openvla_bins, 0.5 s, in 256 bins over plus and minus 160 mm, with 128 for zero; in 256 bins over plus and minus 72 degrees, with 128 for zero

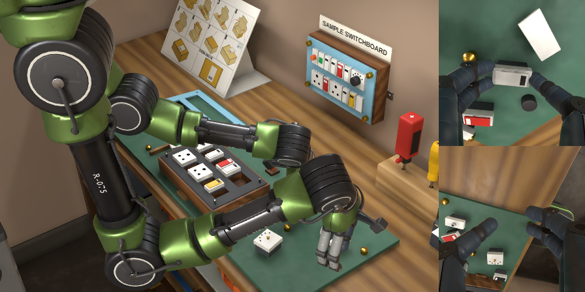R 224 203 1129, 6 81 59, -56 51 -65, 33, tips 0 -26 145, 12 24 147, -12 24 146. L 189 140 1418, 6 81 58, 37 -56 74, 39, tips 0 28 145, 12 -28 146, -12 -28 147. Base. Camera 1006, -6 -81 -59

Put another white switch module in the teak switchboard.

128 128 128 128 128 128 67 128 128 128 128 128 128 128 128 128 115 96 110 128 131 130 49 128 128 128 128 128 128 128 128 128 128 128 128
